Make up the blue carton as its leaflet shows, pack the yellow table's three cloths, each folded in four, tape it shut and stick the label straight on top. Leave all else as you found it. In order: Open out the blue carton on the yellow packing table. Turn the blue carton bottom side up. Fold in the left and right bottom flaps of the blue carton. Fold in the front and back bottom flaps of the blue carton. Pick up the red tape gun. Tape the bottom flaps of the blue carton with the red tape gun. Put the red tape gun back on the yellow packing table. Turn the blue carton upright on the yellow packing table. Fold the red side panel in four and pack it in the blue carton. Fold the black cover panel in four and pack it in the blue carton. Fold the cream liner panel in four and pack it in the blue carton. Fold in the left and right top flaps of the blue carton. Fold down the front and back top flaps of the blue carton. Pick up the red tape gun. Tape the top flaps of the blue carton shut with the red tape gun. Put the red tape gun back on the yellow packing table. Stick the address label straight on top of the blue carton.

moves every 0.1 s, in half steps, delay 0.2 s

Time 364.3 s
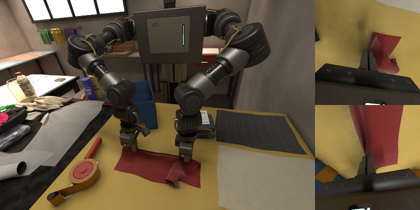C533 R464636366500600500470500405003e425531397 L520636349500600500470500404002e567530366

R506518522 L508518523
hold
hold
hold
hold
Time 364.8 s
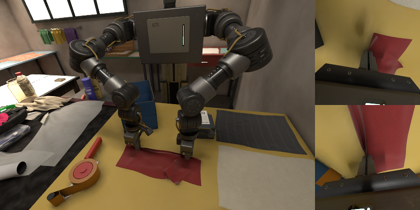C533 R465640370500600500470500405003e424534397 L522640353500600500470500404002e569533366

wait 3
R502498501500500500514 L500498500500500500514
R502494501500500500527 L502494501500500500528
R502492501 L502492501
R499492502 L502494501
R500492500 L499494502
R498488499 L500488500
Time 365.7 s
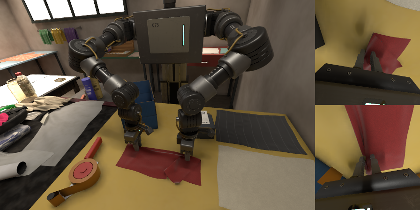C533 R465639370500600500470500405030e424533397 L522639353500600500470500404030e569532366

R499468494 L497468493
R495446489 L498446489
R495432487 L495432487
R495432487 L495430487
R496432485 L495432487
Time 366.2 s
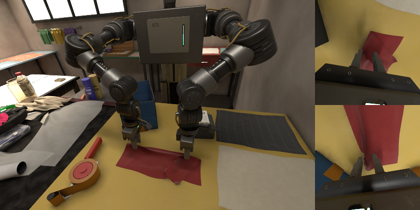C533 R465629368500600500470500405030e422526397 L521629351500600500471500404030e570525365

R495438487 L496438485
R496460492 L497460490
R500484497
hold
L500500500
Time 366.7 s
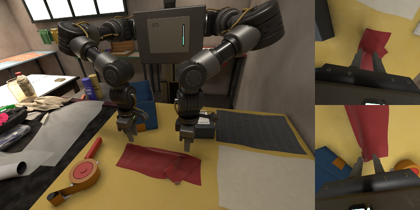C533 R464617366500600500470500405030e421517398 L520617349500600500471500404030e571517365

hold
L497502498500492500496
L493508493500478500500
L489514487500468500500
L488514482500464500500
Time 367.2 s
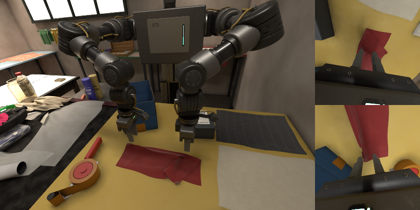C533 R464617366500600500470500405030e421517398 L519618348500600500480500402026e570518365

L488514482500464500500
L490514483500462500500
L489514485500462500500
L489514485500462500500
L489512485499464502500
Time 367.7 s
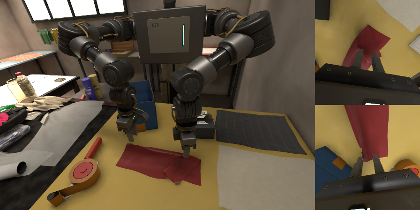C533 R464617366500600500470500405030e421517398 L517621344500600501510501400026e566523366

L489512485497464500500
L489514485498464499500
L487514483500464500500
L487514483500464500500
L489514485500464500500
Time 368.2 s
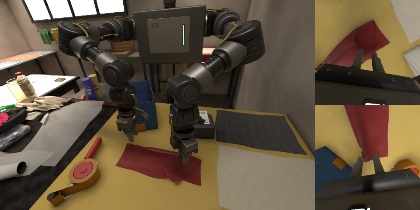C533 R464617366500600500470500405030e421517398 L514625339500600500541500409026e561528367

L489514485500464500500
L490514483500464500500
L489512485498464499500
L489512485498464499500
L489514485500464500500
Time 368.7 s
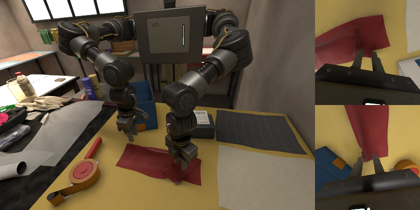C533 R464617366500600500470500405030e421517398 L511628335500600501568500427026e555534369

L490514483500464500500
L490516486500468500500
L493522490499476502500
L497526490497482500500
L499530492498484499500
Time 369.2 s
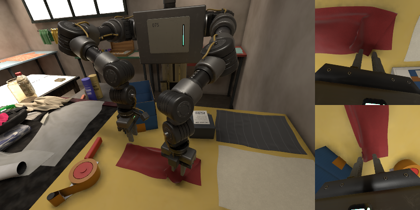C533 R464617366500600500470500405030e421517398 L509632331500600501586501449026e547539372

L499530492500484500500
L497528493500484500500
L497520493500488500500
hold
L498502499
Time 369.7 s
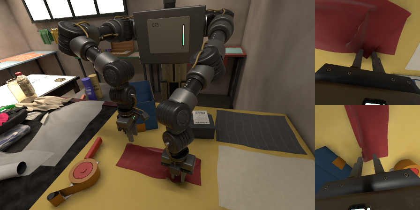C533 R464617366500600500470500405030e421517398 L508639330500600501592500462026e538546378

hold
hold
L500500500
L500502500
L500506500
L500506500
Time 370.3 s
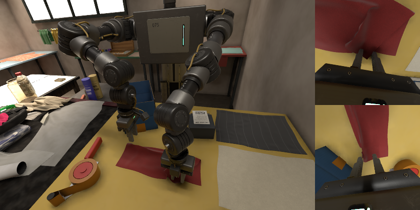C533 R464617366500600500470500405030e421517398 L508640329500600501592500462026e537547379

L500506500
L502506501
L502506501
hold
hold
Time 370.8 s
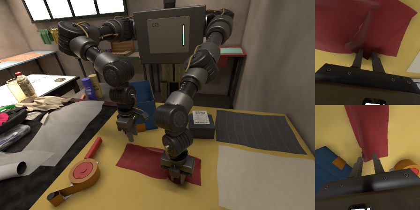C533 R464617366500600500470500405030e421517398 L508641329500600501592500462026e536548380

L500504500500498500490
hold
hold
hold
L500504500500502500492
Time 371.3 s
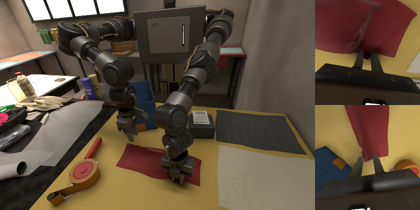C533 R464617366500600500470500405030e421517398 L508641329500600500593500463017e535549380

hold
L499506502
hold
L499504502500500500495
hold
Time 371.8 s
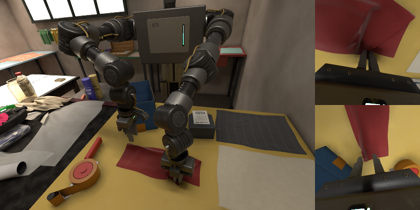C533 R464617366500600500470500405030e421517398 L508641329500600500593500462008e535549380

hold
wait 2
L500506500
hold
hold
L499504502
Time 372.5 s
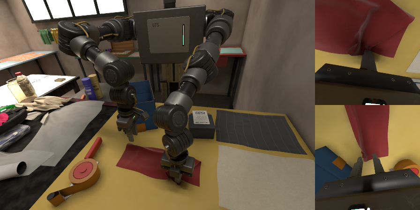C533 R464617366500600500470500405030e421517398 L508641329500600500593500462000e535549380

hold
hold
L500506500
hold
L499504502
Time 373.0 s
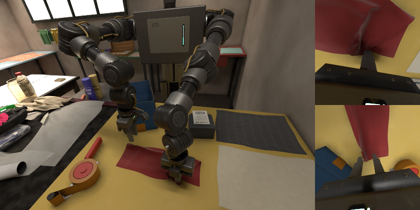C533 R464617366500600500470500405030e421517398 L508641329500600500593500462000e535549380

hold
L500506500
hold
hold
L500504500
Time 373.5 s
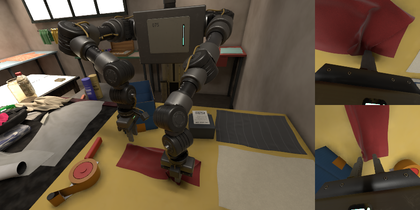C533 R464617366500600500470500405030e421517398 L508641329500600501593500462000e535549380

hold
L500506500
hold
hold
L500504500
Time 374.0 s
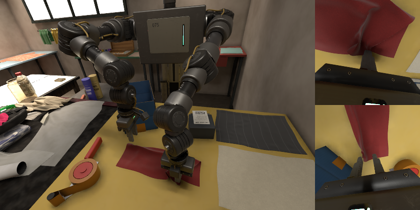C533 R464617366500600500470500405030e421517398 L508641329500600501593500462000e535549380

hold
L500506500
hold
hold
L500504500
hold
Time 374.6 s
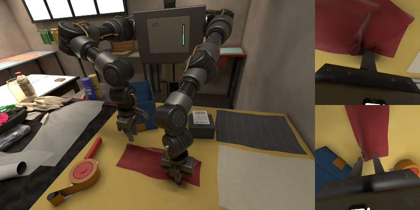C533 R464617366500600500470500405030e421517398 L508641329500600501593500462000e535549380

L500506500
hold
hold
L500504500
hold
L500506500
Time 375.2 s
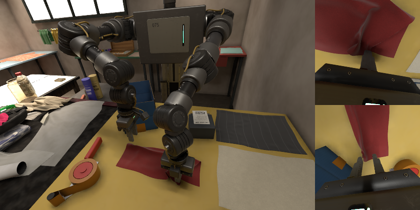C533 R464617366500600500470500405030e421517398 L508641329500600501593500462000e535549380

hold
hold
L500504500
hold
L500506500
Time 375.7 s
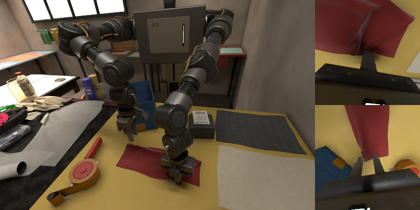C533 R464617366500600500470500405030e421517398 L508641329500600501593500462000e535549380

hold
hold
L500504500
hold
L500506500
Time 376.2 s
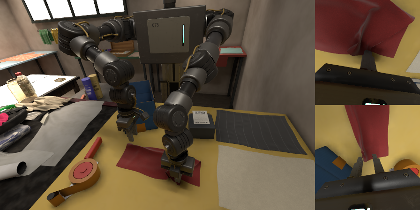C533 R464617366500600500470500405030e421517398 L508641329500600501593500462000e535549380

hold
hold
L500504500
hold
L500506500
hold
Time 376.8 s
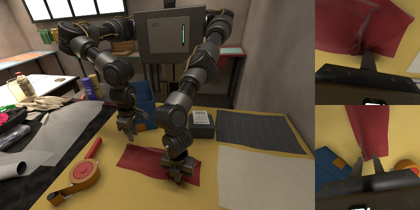C533 R464617366500600500470500405030e421517398 L508641329500600501593500462000e535549380

hold
hold
L503498500500498500500
L503494500e522484484
L504488498499496502500e531482478
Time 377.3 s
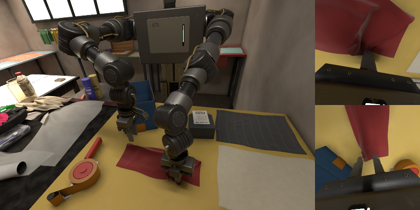C533 R464617366500600500470500405030e421517398 L508641329500600501593500462000e536548380

L504486498e528482481
L503482500498496499500e520480485
L502484501e516484492
L503490500500498500500
hold
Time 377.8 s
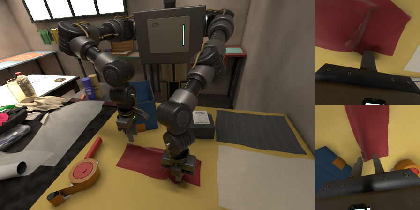C533 R464617366500600500470500405030e421517398 L509638329500600500594500465000e542544375

hold
hold
L499500502
hold
hold
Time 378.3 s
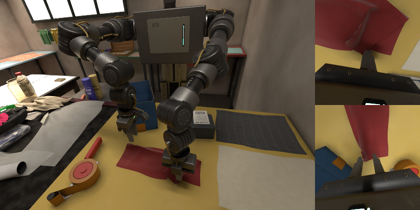C533 R464617366500600500470500405030e421517398 L509637329500600500594500466000e542544375

L499500502
hold
hold
L500500500
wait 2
L497508500500502500500
L493514500500504500500
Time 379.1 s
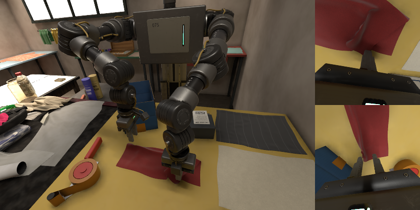C533 R464617366500600500470500405030e421517398 L509637329500600500594500466000e542544375

L487516501500504500500
L488514499500504500500
L491508499
hold
hold
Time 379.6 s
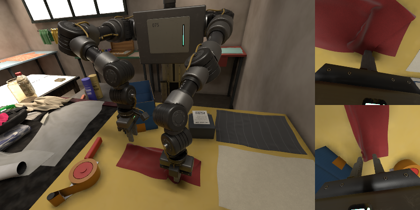C533 R464617366500600500470500405030e421517398 L507641329500600500593500463000e535548380

hold
hold
hold
hold
L500502500
L502504501
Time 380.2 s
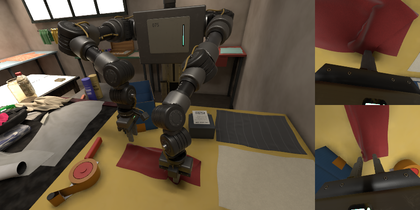C533 R464617366500600500470500405030e421517398 L506641329500600500593500463000e534548380

L500506500
L500504500
L499504502
hold
hold
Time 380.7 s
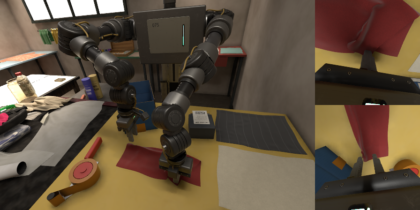C533 R464617366500600500470500405030e421517398 L506641329500600500593500463000e534549381

hold
L506504499
L511504495500496500500
L517504493500492500500
L520502492500490500500
L520504492500490500500
L519504491500490500500
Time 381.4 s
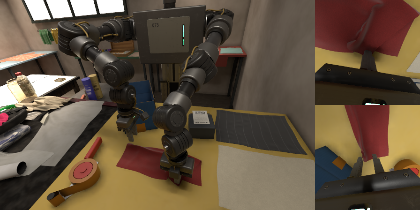C533 R464617366500600500470500405030e421517398 L509641328500600500594500467000e536549380

L520502492501490498500
L520504492501490498500
L520504492500490500500
L520502492498490499500
L516502494498492499500
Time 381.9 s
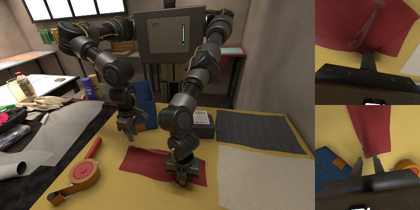C533 R464617366500600500470500405030e421517398 L513641326500600500597500474000e538549379

hold
L504502498
hold
hold
hold
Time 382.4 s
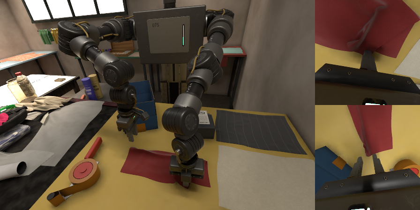C533 R464617366500600500470500405030e421517398 L515641325500600499598500479000e539549378

R505520476
R508542454
R511554439
R511554439
R510554441
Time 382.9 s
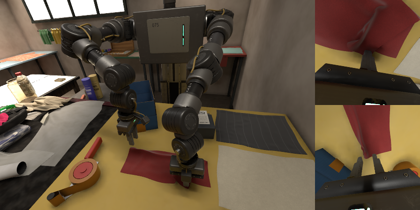C533 R465622360500600500470500405030e427523396 L515641325500600499598500479000e539549378

R511550444
R508544459
R506538477
R503536490
R500532493
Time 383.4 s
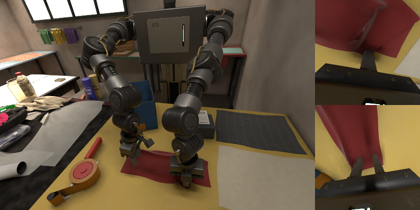C533 R467634347500600500470500405030e442534394 L515641325500600499598500479000e539549378

R499520494
hold
hold
hold
R500502500
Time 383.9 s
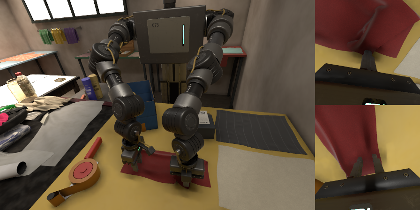C533 R467640346500600500470500405030e444538394 L515641325500600499598500479000e539549378

R501506498
R500508500
R502506501
R500506500
R500506500
R500506500
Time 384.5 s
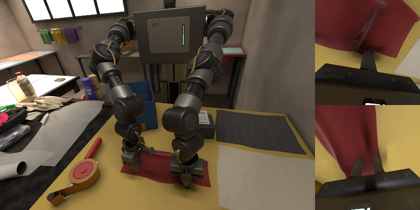C533 R467641346500600500470500405030e445539394 L515641325500600499598500479000e539549378

hold
hold
L503504500
L510504497502498501500
L516504494502496501500
L517502493501494498500
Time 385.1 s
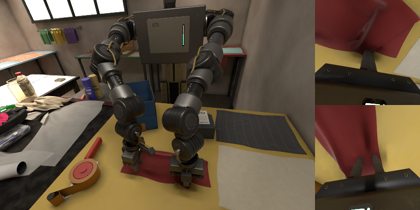C533 R467641346500600499470499405030e445539394 L515641325500600499598500479000e540549378

L516502494
R500506500 L516504494500496500500
L517504493500496500500
L519504494500496500500
L517502493500496500500
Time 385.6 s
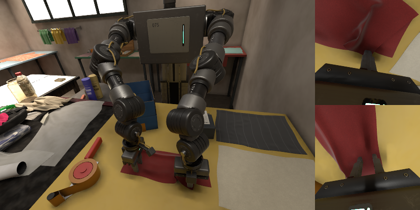C533 R467641346500600499470499405030e445539394 L519641324500600500598500483000e542549377

L517504493500494500500
L516504494
L518504496501496498500
L515504496501496498500
hold
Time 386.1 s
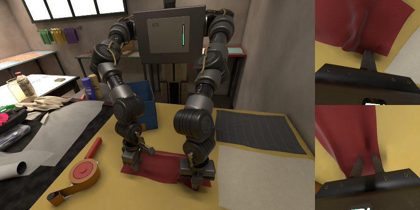C533 R467641346500600499470499405030e445539394 L523641323500600500599500486000e545549375

hold
L501504498
hold
hold
hold
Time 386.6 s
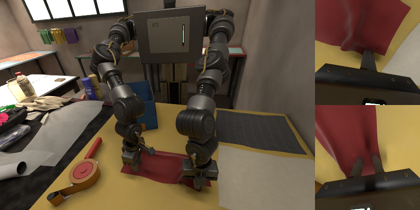C533 R467641346500600499470499405030e445539394 L525641322500600501599500488000e545549375

L508502499500496500500
L514502498500492500500
L520504497500490500500
L518504496500492500500
L517504497500492500500
L518502498500490500500
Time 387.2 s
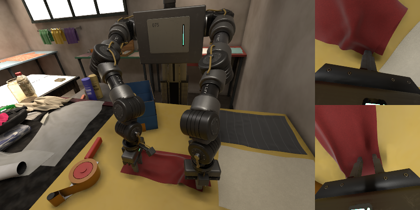C533 R467641346500600499470499405030e445539394 L528641322500600500600500493000e549549374

L518502498500490500500
L520504497500490500500
L517504497500490500500
L517504497500490500500
L513504499
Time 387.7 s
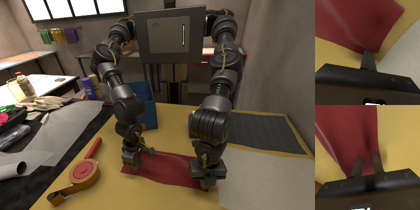C533 R467641346500600499470499405030e445539394 L532641321500600500600500501000e557548371

L508504499
hold
hold
R500498500 L503496500500500497500
R500490500 L504488498
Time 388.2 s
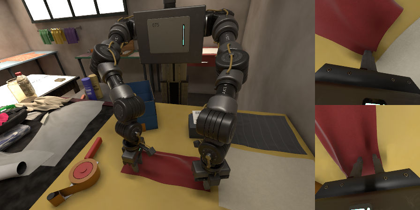C533 R468641346500600499470499405030e445539394 L533641321499600500600501505000e560548371

R500484500503498500500 L502484497
R499478502 L500482500
R499478502 L498480503
R500478500500502500522 L500480503500500500540
R510484500500514500500 L508480506500506500540
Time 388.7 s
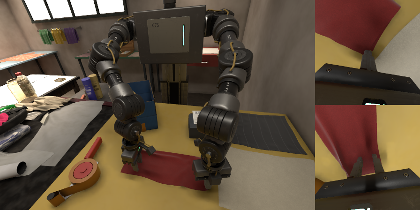C533 R468638346500600501471501404030e444536394 L534638321500600500600500505000e562546369

R519488501500528500500 L515480510500514500540
R523492502500536500500 L518478516500520500535
R523490502500538500500 L520478517501522498500
R520490502502536501500 L518478516501520498500
R522490501500536500500 L516478516500520500500
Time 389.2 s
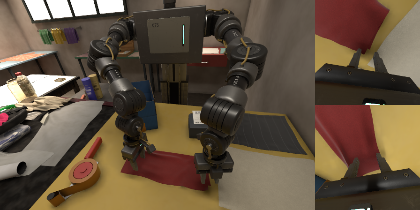C533 R471634346500600500453500412052e445535393 L537633323501600499600499495050e573542367

R523492502500536500500 L517478514500520500500e541476495
R523490502500538500500 L518478516502522501500e536470494
R524490500500536500500 L518478516502520501500e531466495
R522488501500536500500 L520478517500520500500e532464496
R523490502500536500500 L518478516500520500500e528464495
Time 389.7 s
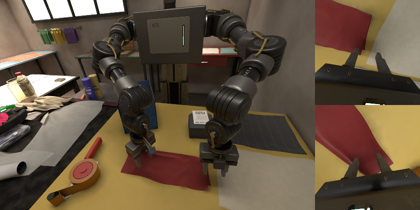C533 R477632346501600501427501432052e448536393 L541627327501600500597499476050e583536366

R522492501500536500500 L520480517501520498500e526466499
R522490501502536501500 L518478516502520501500e525468496
R522490501502536501500 L518478516502520501500
R523490502500536500500 L517478517500520500500
R523490502500536500500 L518476516500520500500
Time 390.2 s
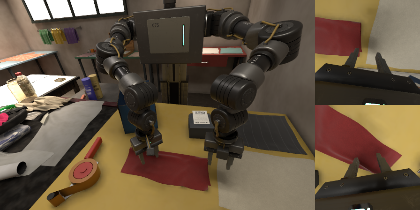C533 R483629347500600501408501462052e453537393 L546621332501600500591499458050e590527365

R523490502500536500500 L517478514500520500500
R523490502500538500500e521490498 L517478514501520498500
R522490501499538502500e517484500 L518478516501520498500
R522490501499536502500e521488498 L518478516502520501500
R523492502500536500500e521494498 L520478517502522501500
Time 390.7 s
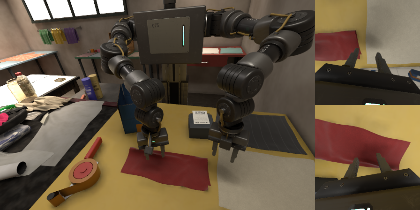C533 R488626347501600501400501491052e457535393 L550616335501600500583499444050e597522366

R524488500500536500500e523494499 L518478516500522500500
R522490501500536500500e520492500 L518478516500520500500e521474508
R520490500500534500500e519492501 L517480514500518500500e515468506
R512494501500522500500 L510486510500512500500e505476503
hold
